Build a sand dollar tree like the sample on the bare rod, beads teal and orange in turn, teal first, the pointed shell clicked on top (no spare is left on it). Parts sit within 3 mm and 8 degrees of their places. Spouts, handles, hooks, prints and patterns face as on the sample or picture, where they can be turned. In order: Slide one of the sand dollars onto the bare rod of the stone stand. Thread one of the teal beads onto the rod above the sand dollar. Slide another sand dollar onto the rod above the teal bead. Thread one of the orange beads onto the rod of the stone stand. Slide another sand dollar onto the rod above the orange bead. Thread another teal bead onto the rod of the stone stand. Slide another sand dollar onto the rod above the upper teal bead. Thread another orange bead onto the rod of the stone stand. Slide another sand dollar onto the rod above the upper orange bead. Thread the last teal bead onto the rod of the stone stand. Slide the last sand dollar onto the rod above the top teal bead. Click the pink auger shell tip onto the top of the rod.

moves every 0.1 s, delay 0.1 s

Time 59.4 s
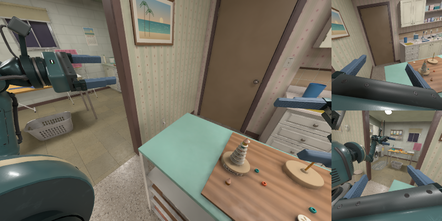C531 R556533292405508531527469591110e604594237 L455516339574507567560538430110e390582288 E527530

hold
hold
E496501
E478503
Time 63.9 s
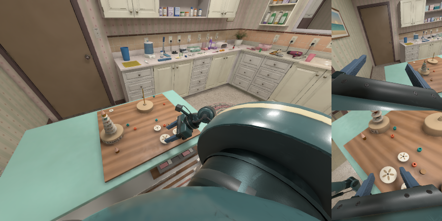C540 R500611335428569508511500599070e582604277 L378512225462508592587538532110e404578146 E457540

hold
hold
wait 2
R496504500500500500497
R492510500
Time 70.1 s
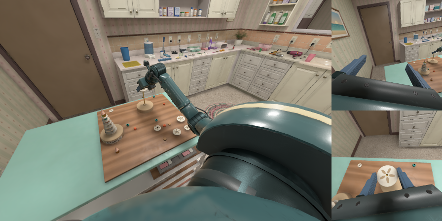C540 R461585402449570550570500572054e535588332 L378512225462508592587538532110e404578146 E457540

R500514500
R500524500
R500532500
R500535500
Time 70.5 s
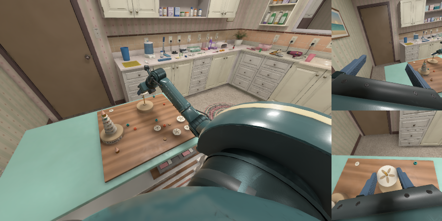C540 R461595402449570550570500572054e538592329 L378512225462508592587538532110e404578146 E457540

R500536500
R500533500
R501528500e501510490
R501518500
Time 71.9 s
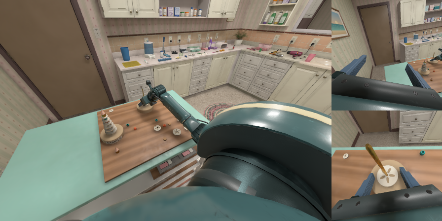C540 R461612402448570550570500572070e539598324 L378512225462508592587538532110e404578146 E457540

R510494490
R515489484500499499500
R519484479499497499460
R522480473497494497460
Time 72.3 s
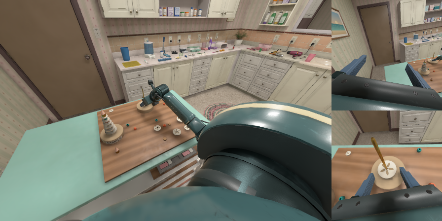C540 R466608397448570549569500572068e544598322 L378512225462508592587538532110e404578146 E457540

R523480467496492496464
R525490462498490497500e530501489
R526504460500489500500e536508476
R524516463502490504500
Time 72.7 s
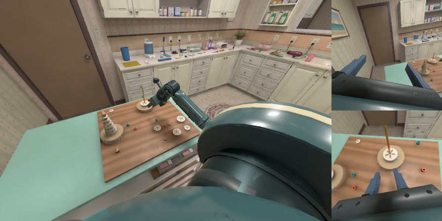C540 R477602382446573541559500581032e556598320 L378512225462508592587538532110e404578146 E457540

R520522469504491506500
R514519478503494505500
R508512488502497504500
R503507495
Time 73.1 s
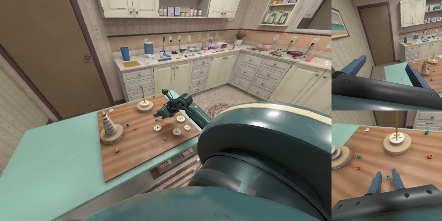C540 R485610370435567537550500587028e572602303 L378512225462507592587538532110e404578146 E457540

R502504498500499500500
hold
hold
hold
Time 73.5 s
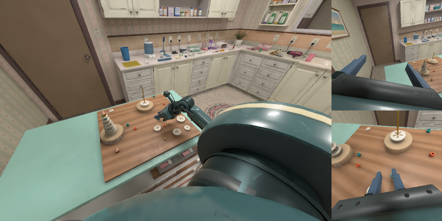C540 R485611369435567537549500587028e573602302 L378512225462508592587538532110e404578146 E457540

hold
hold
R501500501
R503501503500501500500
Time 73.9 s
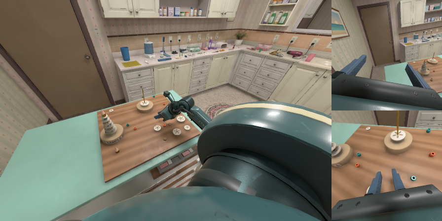C540 R485611369435567537549500587028e573602302 L378512225462508592587538532110e404578146 E457540

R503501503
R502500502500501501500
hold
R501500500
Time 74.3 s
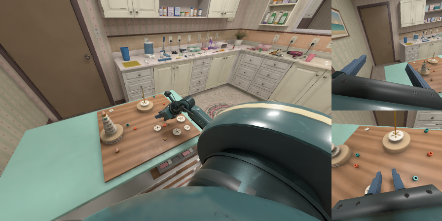C540 R486612370435566538550500586028e573602302 L378512225462508592587538532110e404578146 E457540

hold
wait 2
R504500503500501500500
R509500508500502500500
R516500515500503500500
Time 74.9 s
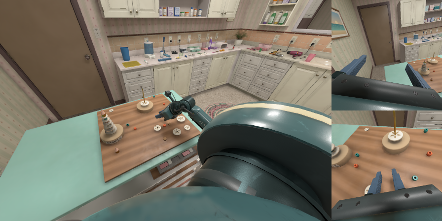C540 R488612371435566538551500586028e574602301 L378512225462508592587538532110e404578146 E457540

R523500520500504500500
R527500523500505500500
R526500522500505500500
R519500516500504500500
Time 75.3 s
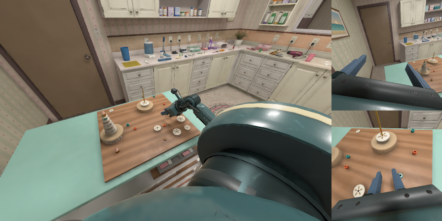C540 R498612380438566542557501582028e577599302 L378512225462508592587538532110e404578146 E457540

R510500509
R505500505501501500500
hold
R501500501
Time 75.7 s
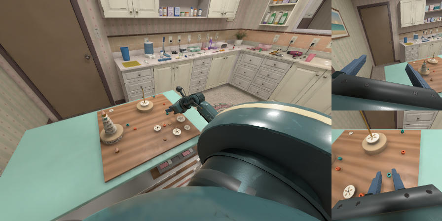C540 R502612384439566544559500581028e578599302 L378512225462508592587538532110e404578146 E457540

hold
hold
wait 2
R497505502500500500497e494504500
R494511503
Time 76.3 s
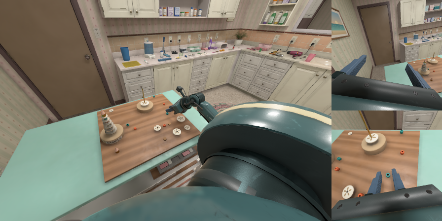C540 R502612384439566545559500581028e578599302 L378512225462508592587538532110e404578146 E457540

R493517503
R495519503
R498514502
R499508501
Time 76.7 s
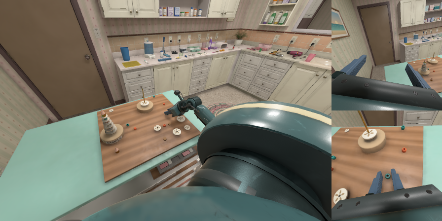C540 R500619385439566544559500581025e575601301 L378512225462508592587538532110e404578146 E457540

R500504500500501500497
R500502500
hold
hold
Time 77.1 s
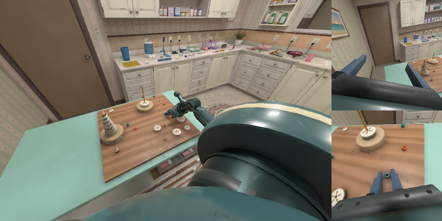C540 R499620385439566545560500580022e575602301 L378512225462508592587538532110e404578146 E457540

R501500500500500500497
hold
R500500500500500500497
hold
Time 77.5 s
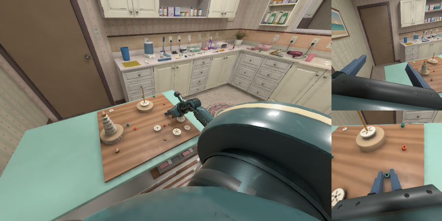C540 R500621385439566545560500580016e575602301 L378512225462508592587538532110e404578146 E457540

R500500500500500500497
hold
R500500500500500500497
hold
R500499500500500500497
R500494500
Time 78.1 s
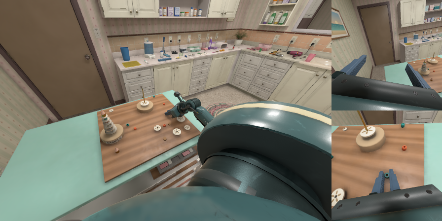C540 R500621385439566545560500580014e575602301 L378512225462508592587538532110e404578146 E457540

R499488501
R494479503
R487471505
R478467508501500501500
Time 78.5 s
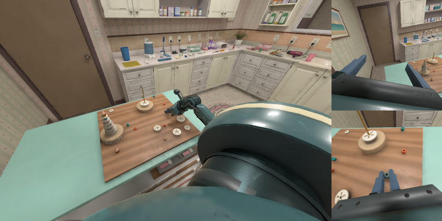C540 R498614386439566545560500580014e574600306 L378512225462507592587538532110e404578146 E457540

R471465511502500502500
R468465512501500503500
R468465513501500502500e472492529
R467466513500500500500e468489530
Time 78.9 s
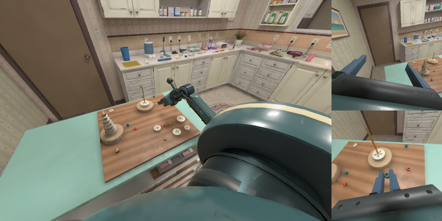C540 R485598391438563546560500580014e564596318 L378512225462508592587538533110e404578146 E457540

R466466512499500499500e466484531
R469468511499500498500e468482529
R473472510499500498500e470482524
R481480508e477487516
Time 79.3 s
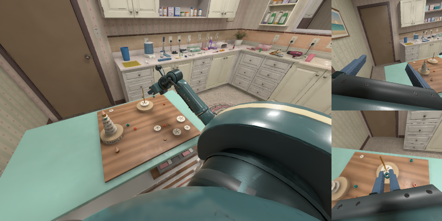C540 R473586396439565546560500580014e553591328 L378512225462508592587538533110e404578146 E457540

R489488505
R495495502
R497497501499500500500
hold
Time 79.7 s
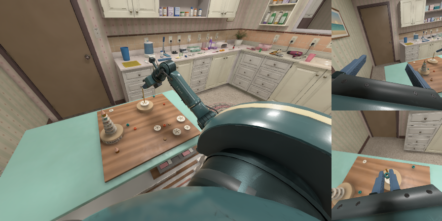C540 R467579398440566545560500580014e546587333 L378512225462508592587538532110e404578146 E457540

hold
hold
hold
hold
R495501503
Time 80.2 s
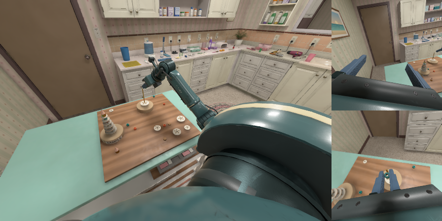C540 R467579398440566545560500580014e545586333 L378512225462508592587538532110e404578146 E457540

R489502507
R487503508
R489504507
R494506504
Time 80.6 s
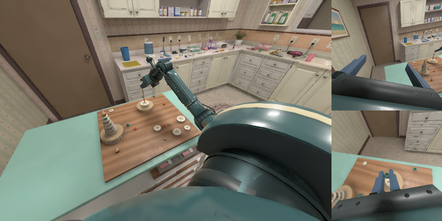C540 R463580401440566545560500580014e542586334 L378512225462508592587538532110e404578146 E457540

R498507502
R500510500
R500512500
R500521500
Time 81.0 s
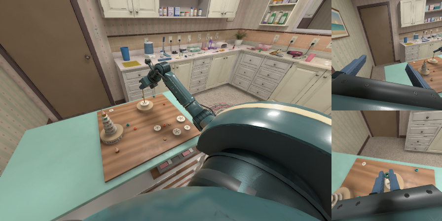C540 R461583402440566545560500580014e541586334 L378512225462508592587538532110e404578146 E457540

R500530499
R500535500
R500537500e503514487
R500534499e501513488
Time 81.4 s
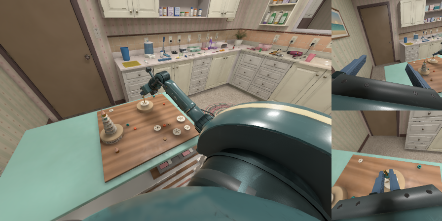C540 R461597402440566545560500580014e543592329 L378512225462508592587538532110e404578146 E457540

R501529499e502510490
R501520500
R500510500
R500504500
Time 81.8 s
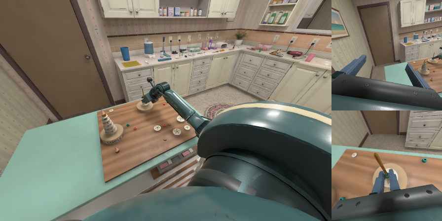C540 R461608402439566545560500580014e544595326 L378512225462508592587538532110e404578146 E457540

R500503500500499499514
hold
R500500500500500500500
hold
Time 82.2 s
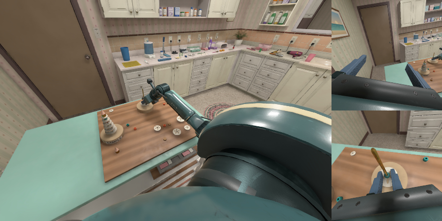C540 R461609402440566544559500581028e544595326 L378512225462508592587538532110e404578146 E457540

hold
hold
R505497496
R510494493
R517491489
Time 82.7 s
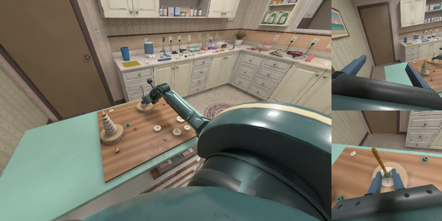C540 R462609401440566544559500581028e545596325 L378512225462508592587538532110e404578146 E457540

R522488486500500499536
R529484484498500498500
R534482482497500496500
R538483481496501494500e528492497
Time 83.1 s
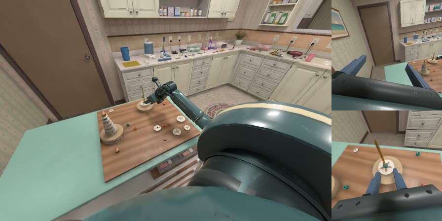C540 R474602394441568544560500580043e558594323 L378512225462508592587538532110e404578146 E457540

R540486481495501494500e528492495
R542491480495500494500e531491492
R544498480496500495500e533493486
R544505480499500498500e533502473
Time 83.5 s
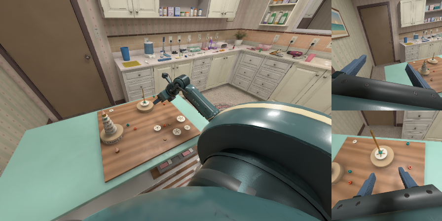C540 R492597386448575540560500580064e572591319 L378512225462508592587538532110e404578146 E457540

R543511480501500502500e530512459
R542517480503500505500
R540520481503500505500
R537522483503501504500
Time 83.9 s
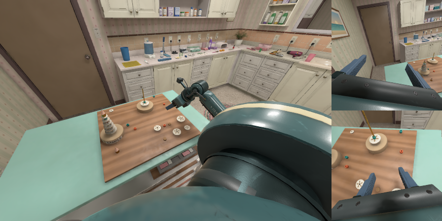C540 R508601378445573541560500580064e581595305 L378512225462507592587538532110e404578146 E457540

R531522485503501503500
R523517489502500502500
R513509494501500501500
R506505498
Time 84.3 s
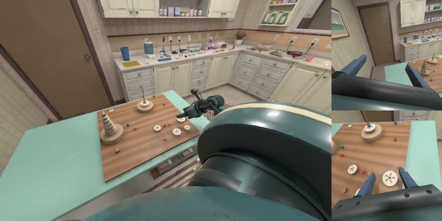C540 R521609371442568544560500580064e586600285 L378512225462507592587538532110e404578146 E457540

R502503499
R501501500500500501500
hold
R500500500500500500500
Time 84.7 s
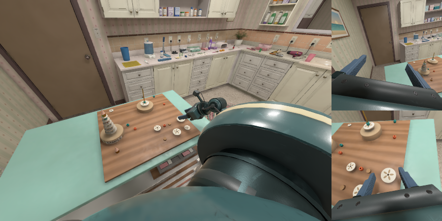C540 R523611371441567544561501580064e586600283 L378512225462508592587538532110e404578146 E457540

hold
hold
R497505502500500500497
R494511504
R494517504500500500497
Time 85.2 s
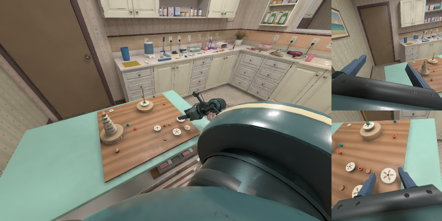C540 R522612371441568544561500580061e585600283 L378512225462507592587538532110e404578146 E457540

R496519503
R498514501
R499508500
R500504500
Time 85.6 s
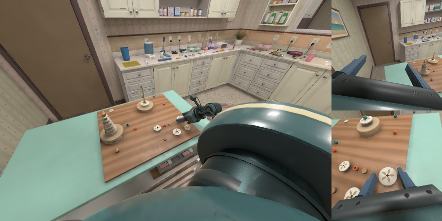C540 R520619372441568544560500580058e584602282 L378512225462508592587538532110e404578146 E457540

R501503500
hold
R500500500
R500500500500500500497
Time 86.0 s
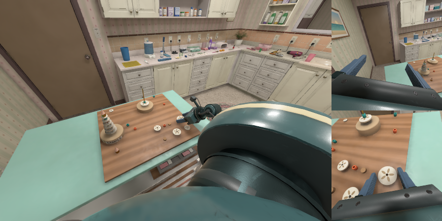C540 R520620372441568544561500580058e583602282 L378512225462508592587538532110e404578146 E457540

hold
R500500500500500500497
hold
R500500500500500500497
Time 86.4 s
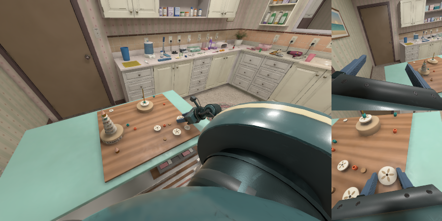C540 R520620372441568544561500580052e583602282 L378512225462508592587538532110e404578146 E457540

hold
R500500500500500500497
hold
R500499500500500500497
R500493500
R499486501
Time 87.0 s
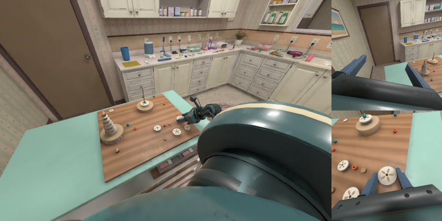C540 R520619372441568544561500580050e584602282 L378512225462508592587538532110e404578146 E457540

R491479505
R482474508501499501500
R473472513502498502500
R465471517502498503500e485499536
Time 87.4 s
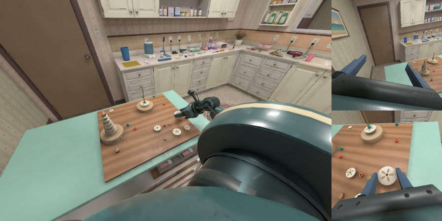C540 R515610375440567545560500580050e583601288 L378512225462508592587538532110e404578146 E457540

R461472519502498503500e480498538
R461474519502498503500
R460474519
R461474519500499500500
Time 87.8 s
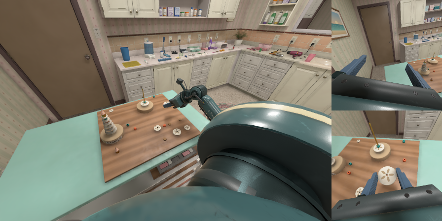C540 R496597384436563545557500582050e573598309 L378512225462507592587538532110e404578146 E457540

R461474519499498498500
R460474519498498497500e466483541
R462476518498498498500e463484535
R466478515499498498500e465484528
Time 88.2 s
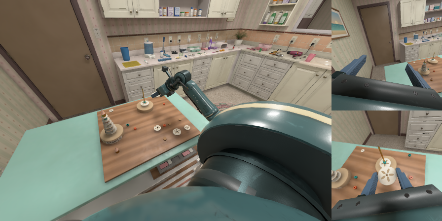C540 R481587391437566542555500583050e563592323 L378512225462508592587538533110e404578146 E457540

R477484510499499498500
R486490506
R493496503
R497499502
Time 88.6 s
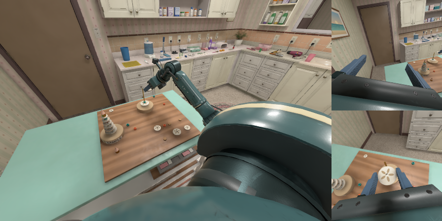C540 R471580396438568540554500584050e551586333 L378512225462508592587538532110e404578146 E457540

R499500501
hold
hold
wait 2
R495500503
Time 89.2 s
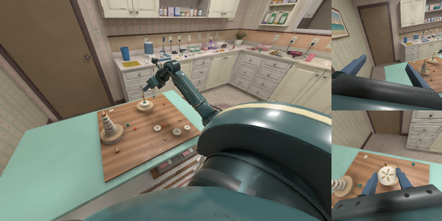C540 R471580396438568540554500584050e551586333 L378512225462508592587538532110e404578146 E457540

R489500506
R483501509
R480502511
R483503510
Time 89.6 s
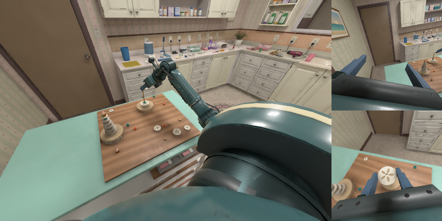C540 R466581399438568540554500584050e547585334 L378512225462508592587538532110e404578146 E457540

R488504507
R494505504
R498506502
R500508500
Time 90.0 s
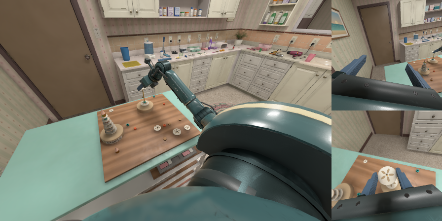C540 R461583402438568540554500584050e542584335 L378512225462508592587538532110e404578146 E457540

R500511499
R500518500
R500527500
R501532500e503513489
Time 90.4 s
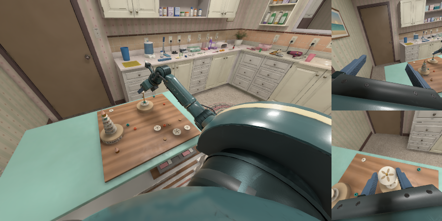C540 R461591402438568540554500584050e544587333 L378512225462508592587538532110e404578146 E457540

R501533500e502514489
R500531499
R500527499
R500518500
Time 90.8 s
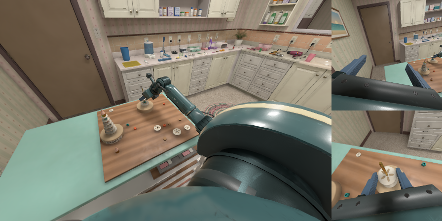C540 R461603402438568540554500584050e544591329 L378512225462508592587538532110e404578146 E457540

R500508500
R500503500
R500502500500499500514
R500501500
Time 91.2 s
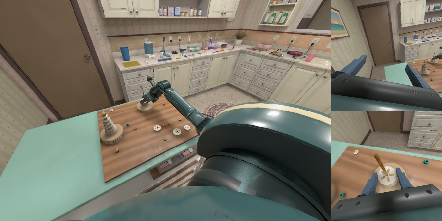C540 R461607402438568540554500584050e545593328 L378512225462508592587538532110e404578146 E457540

hold
hold
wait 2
R505497496
R511494492
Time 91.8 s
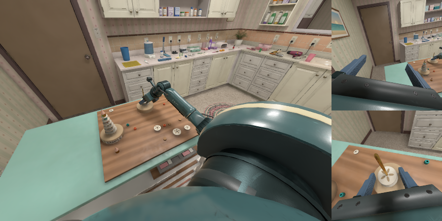C540 R461607401438568540554500584064e546593328 L378512225462508592587538532110e404578146 E457540

R514490485500499499500
R513486477499497498464
R504485466498495497500
R495486457497493495500e505501498
